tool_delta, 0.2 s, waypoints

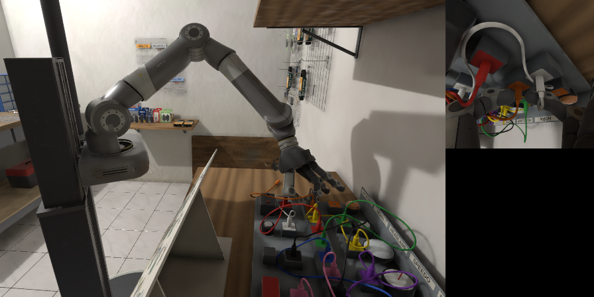R 265 414 671, 30 82 -48, 84 1 54, 16, tips 0 -21 158, 30 122 159, 0 19 159, -30 120 161. Base. Camera 1336, 0 34 94, 100 0 0

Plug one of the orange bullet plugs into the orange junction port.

R501496484500500500508t500497499i500503497m500505500r500505496
